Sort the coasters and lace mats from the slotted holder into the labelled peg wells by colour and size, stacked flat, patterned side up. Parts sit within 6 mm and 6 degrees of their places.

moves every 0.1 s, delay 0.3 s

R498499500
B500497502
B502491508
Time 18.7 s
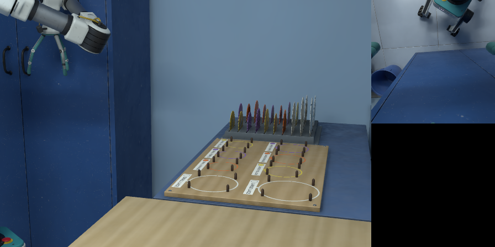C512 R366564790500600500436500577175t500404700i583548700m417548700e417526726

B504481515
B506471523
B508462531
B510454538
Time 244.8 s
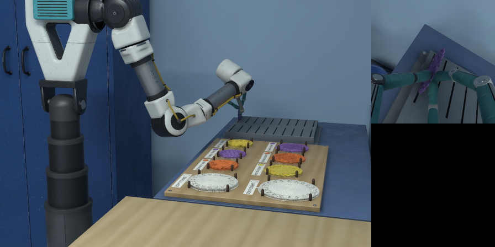C512 R554602803522561576596500472000t500492698i504503699m495503698e484593684

hold
hold
hold
R496490489500501501500t500512496i484490493m516491493
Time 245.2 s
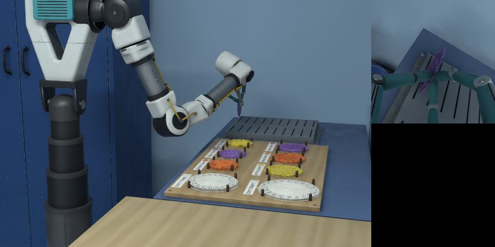C512 R554596800522561576596500472000t500492698i504503699m495503698e486592682

R493481478501502503500t500513495i483490491m517490492
R490472463502506507500e495501483
R487468453503510512500t500513495e490503482
R486471446504513515500e485505482
R486475443504514517500e484506482
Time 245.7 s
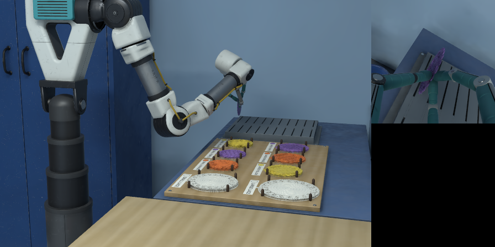C512 R553594797522561576596501471000t500492698i504502699m495503698e486592680

R487480441504515518500e482506481
R488484440504515519500e481505481
R488489439504516519500e479504481
R488493438504516519500e477504481
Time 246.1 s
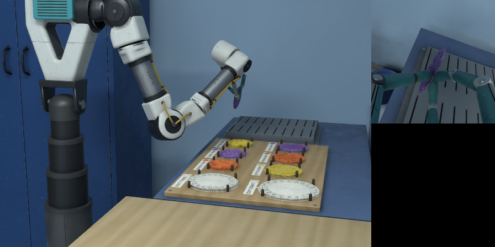C512 R549585780523561576590517459000t500492698i503502698m495503698e481594674

R489496438504515518500e476504481
R489499438504515518500e476503481
R490502438504515518500e475502481
R490505438504515518500e476499470
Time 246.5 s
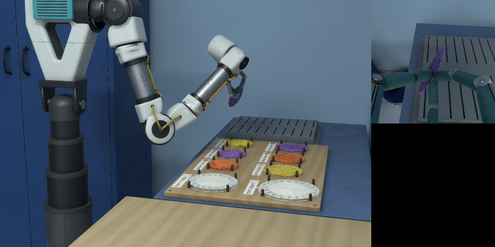C512 R545581760523562575575538445000t500492698i503502698m495503698e474595668

R490507439504515518500e477495462
R490510439504515519500e476493460
R491511439504516519500e474489455
R492513440504516518500e472489461
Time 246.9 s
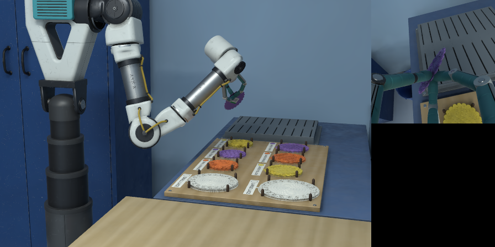C512 R542581739523563574554554436000t500492698i503502698m495503698e465596661

R492516440504516518500e471490469
R492518441504515518500e471492477
R492521443504515518500e471486470
R493524444504515518500e472485470
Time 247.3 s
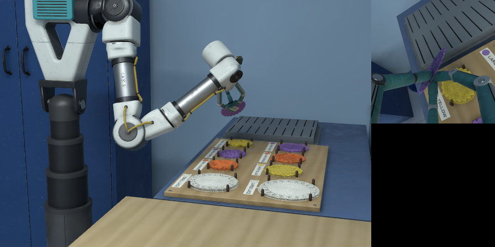C512 R539585718522565573529567431000t500492698i503503698m495503698e455593646

R493528444504515517500e473487476
R494533448503513515500e476492487
R495539461502509511500e480497497
R497543476501505506500e485500505
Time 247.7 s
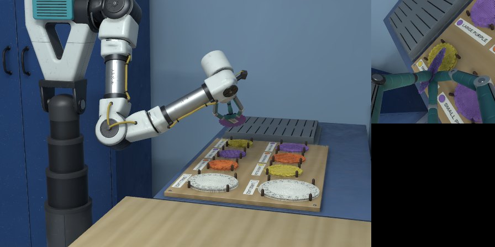C512 R537592698521566572501574432000t500492698i503503698m495503698e444589637

R499543490e489503509
R500539499t500510496i487492494m513493494e492505511
R500530503t500503499i496497498m504498498
R499521504t500499500i501500500m499500500
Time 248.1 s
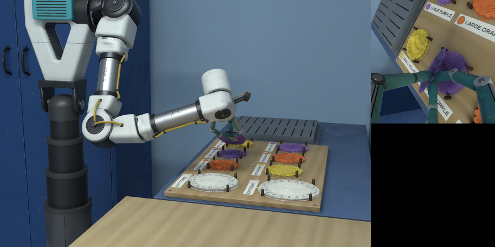C512 R536605683521566572482575436000t500492698i503503698m495503698e436588634

R499512502t500498501m499500500
Rt500498500i501500499m499500499
Rt500498500i502500500m498500500
Rt500496500i506502500m495502500
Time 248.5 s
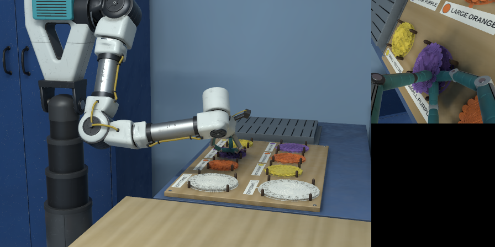C512 R536617683521566572482575436001t500491698i504504699m494504699e433589637

Rt500494501i508503501m493503501
Rm495502501
Rt500499500
Rt500502500
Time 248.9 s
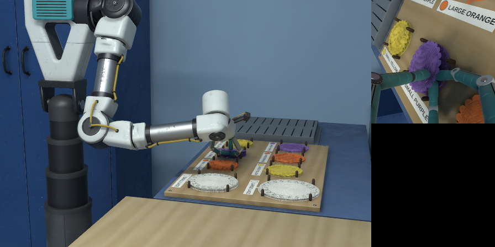C512 R536618683521567572482575436008t500487698i507505699m491505699e433589638

R500499502
hold
R500499503
R500499502
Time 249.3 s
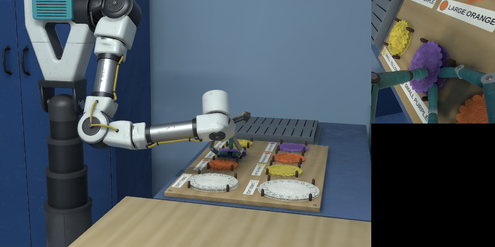C512 R536618683521567572482575436018t500485699i513508700m487507700e433589638

hold
hold
R497499493
R495498486
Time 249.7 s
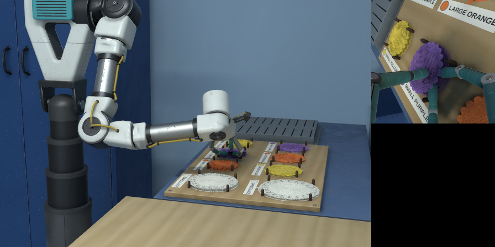C512 R536618683521567572482575436017t500485699i513508700m487507700e433589638

R493495480
R493490479
R493481481e501494489
R493471481t500497501i503502500m498502500e503493486
R493457480t500491501i507504500m493505500e506490482
